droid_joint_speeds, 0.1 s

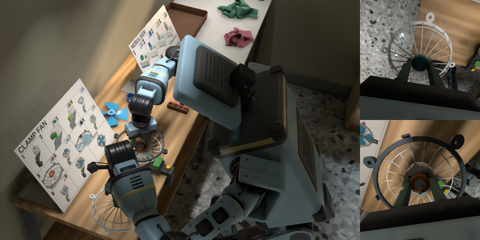R joints 127 16 -90 98 94 -90 136, 478 -12 106, 0 0 -100, -80 -59 0, 46. L joints 129 61 -76 112 -80 106 44, 465 308 196, 0 0 -100, -17 -99 0, 39. Torso joints 314. Base. Camera 229 1087 1303, 7 -73 -68, -98 -17 8

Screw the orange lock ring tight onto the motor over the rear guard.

[0.00, 0.00, 0.00, 0.00, 0.00, 0.00, 0.01, 0.49, 0.00, 0.00, 0.00, 0.00, 0.00, 0.00, 0.00, 1.00, 0.000, 0.000, 0.000, 0.00]
